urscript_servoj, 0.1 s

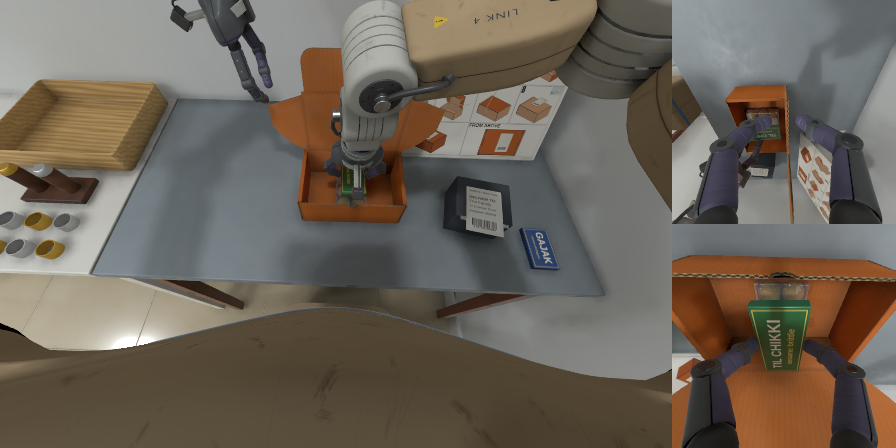R joints 104 -7 -108 89 -71 -8 96, 429 -16 905, 34 3 -94, 0 100 3, 50, tips 0 -37 146, 0 29 146. L joints 123 4 -134 57 -58 55 -30, 513 157 1044, 0 -21 -98, 100 1 0, 27, tips 0 22 146, 0 -22 147. Torso joints 489. Base. Head 3 63. Camera 86 5 1337, 45 2 -89, 4 -100 0
servoj([1.8097, -0.1262, -1.8859, 1.5454, -1.2363, -0.1337, 1.6824]) # right
rq_move(155) # right
set_thumb([0.000, -0.037, 0.146]) # right
set_index([0.000, 0.029, 0.146]) # right
servoj([2.1439, 0.0778, -2.3326, 0.9921, -1.0197, 0.9604, -0.5306]) # left
rq_move(200) # left
set_thumb([0.000, 0.022, 0.146]) # left
set_index([0.000, -0.022, 0.147]) # left
set_torso([0.489])
set_base([0.000, 0.000, 0.0000])
set_head([0.0440, 1.1028])

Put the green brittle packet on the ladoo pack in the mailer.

servoj([1.7303, -0.1338, -1.9348, 1.5191, -1.1873, -0.2031, 1.6598]) # right
rq_move(184) # right
set_thumb([0.000, -0.028, 0.145]) # right
set_index([0.000, 0.017, 0.143]) # right
servoj([2.1435, 0.0796, -2.3318, 0.9937, -1.0194, 0.9590, -0.5309]) # left
set_base([0.000, 0.000, 0.0001])
